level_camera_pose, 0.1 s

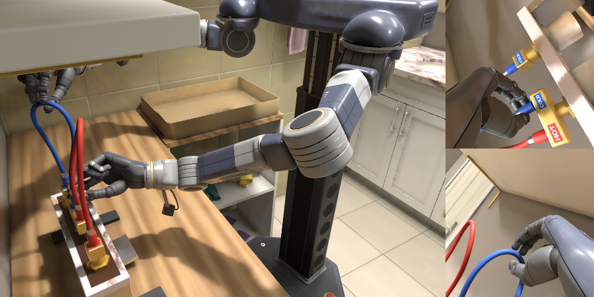R -315 238 573, -4 57 -82, -3 -82 -57, 16, tips 16 34 123, 24 65 125, 6 64 125, -10 40 60, -21 40 54. L -289 422 549, -65 -6 -76, 75 10 -65, 8, tips 14 -33 124, 24 -56 126, 6 -56 126, -10 -42 57, -22 -41 51. Base. Camera 1432, 0 50 86, 100 0 0
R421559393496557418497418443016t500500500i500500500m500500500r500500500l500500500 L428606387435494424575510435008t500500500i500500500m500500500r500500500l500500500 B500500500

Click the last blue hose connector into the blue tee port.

R421560393496557418497418443047t499483501i500512500m500515500r500501506l500500505 L429611387435496424575513435000t508454472i494528485m498524485
